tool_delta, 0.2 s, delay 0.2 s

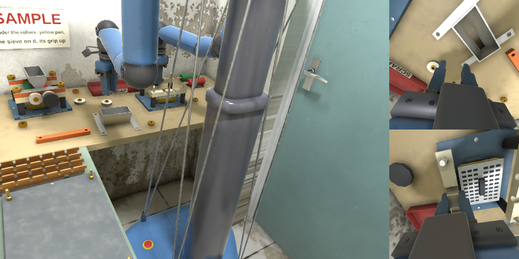R -116 492 1231, 1 100 0, 52 0 -86, 21. L -275 469 1009, 0 100 0, -40 0 -92, 34. Base. Camera 572, 6 51 86, 99 -12 0

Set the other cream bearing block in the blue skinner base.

R500500500500500500512 L500500500 B500500500
